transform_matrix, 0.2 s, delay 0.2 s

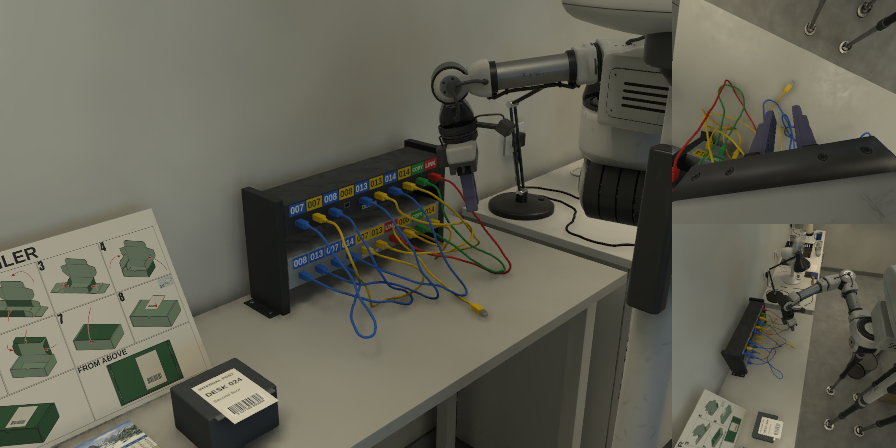R 604 -140 987, -16 -12 -98, -61 79 0, 24. Camera -183 848 1457, 71 -60 -38, -65 -76 -3
matrix: -0.777 -0.609 -0.161 0.604 -0.596 0.793 -0.123 -0.140 0.202 0.000 -0.979 0.987; gripper: 0.024

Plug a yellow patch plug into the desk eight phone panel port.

matrix: -0.972 -0.124 -0.201 0.589 -0.121 0.992 -0.026 -0.146 0.202 -0.001 -0.979 0.940
